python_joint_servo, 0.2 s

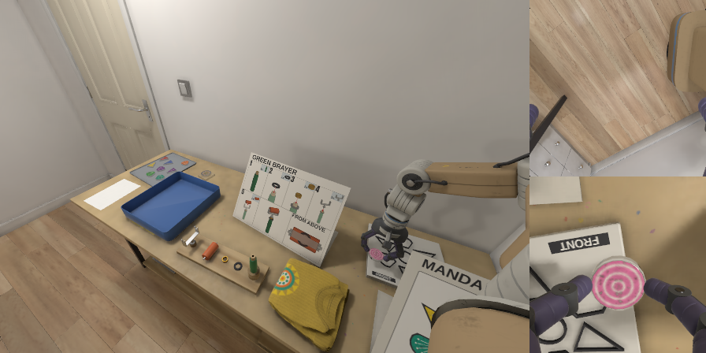R joints 88 85 -115 94 -63 -2 75, 251 -562 89, 0 1 -100, 92 40 0, 41, tips 0 -29 146, 0 29 146. L joints 131 24 78 107 71 33 -140, 134 615 339, 0 0 -100, 0 -100 0, 126, tips 0 75 146, 0 -74 147. Torso joints 549. Base. Head -30 35. Camera 93 -44 676, 71 -41 -58, -50 -87 0
right.servo_j([1.532, 1.482, -2.001, 1.643, -1.092, -0.033, 1.310])
right.gripper.move(0.041)
right.move_thumb(0.000, -0.029, 0.146)
right.move_index(0.000, 0.029, 0.146)
left.servo_j([2.287, 0.410, 1.368, 1.868, 1.247, 0.571, -2.441])
left.gripper.move(0.126)
left.move_thumb(0.000, 0.075, 0.146)
left.move_index(0.000, -0.074, 0.147)
torso.move(0.549)
base.move(0.000, 0.000, 0.000)
head.move(-0.521, 0.612)

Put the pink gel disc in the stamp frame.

right.servo_j([1.480, 1.502, -2.010, 1.443, -1.032, 0.052, 1.168])
right.gripper.move(0.026)
right.move_thumb(0.000, -0.020, 0.144)
right.move_index(0.000, 0.015, 0.143)
left.servo_j([2.286, 0.409, 1.368, 1.869, 1.247, 0.570, -2.441])
